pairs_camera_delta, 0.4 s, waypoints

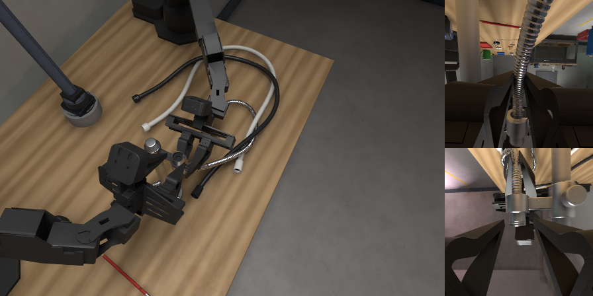R -91 25 579, 45 -51 73, -88 -41 25, 38. L -78 50 669, -36 92 -15, 92 32 -21, 11. Camera 781, 1 -49 -87

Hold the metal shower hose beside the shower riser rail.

R: position x=-12 y=+14 z=-34 rotation rx=+0.2 ry=+0.3 rz=+0.4 grip=-1 | L: position x=-1 y=+5 z=+8 rotation rx=-1.0 ry=-0.8 rz=+0.1 grip=-10
